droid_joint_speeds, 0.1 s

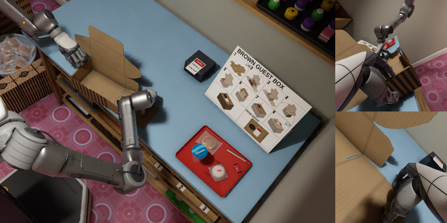R joints 31 41 -49 100 33 -59 32, 647 -197 806, -4 -3 -100, 91 41 -5, 28, tips 15 20 122, 16 82 124, 7 47 80, -11 44 72. L joints 79 67 -121 109 17 20 48, 531 165 908, 0 -28 -96, -17 95 -28, 40, tips 14 -23 134, 25 -79 135, 7 -80 136, -11 -79 131. Torso joints 771. Base. Camera 14 -765 2213, 42 29 -86, 67 -73 8

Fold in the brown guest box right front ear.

[-0.29, 0.04, 0.09, 0.37, -0.35, -0.27, 0.43, 0.73, 0.000, 0.000, 0.000, 0.000, 0.000, 0.000, 0.000, 0.000, 0.000, 0.000, 0.000, 0.000, 0.18, -0.16, -0.23, -0.25, -0.14, 0.41, 0.02, 0.60, 0.000, 0.000, 0.000, 0.000, 0.000, 0.000, 0.000, 0.000, 0.000, 0.000, 0.000, 0.000, 0.000, 0.000, 0.000, 0.00]
